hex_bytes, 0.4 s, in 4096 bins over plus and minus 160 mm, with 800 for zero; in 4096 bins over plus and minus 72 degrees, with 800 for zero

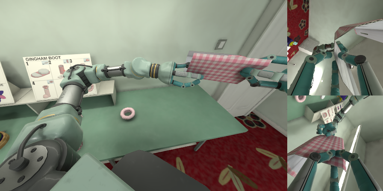R 300 125 257, -91 4 42, -16 -95 -25, 0, tips 0 -6 145, 3 4 145, -10 2 146. L 206 183 324, 95 0 -30, 26 -51 82, 19, tips 0 17 146, 15 -9 146, -15 -9 146. Base. Head 30 40. Camera 629, 0 65 76, 100 0 0

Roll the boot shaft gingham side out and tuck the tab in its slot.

800800800800800800D8B80080080080080080080080080080B8238057FD7FB7CCF058007A77FE7B982880483D823805800800800800800
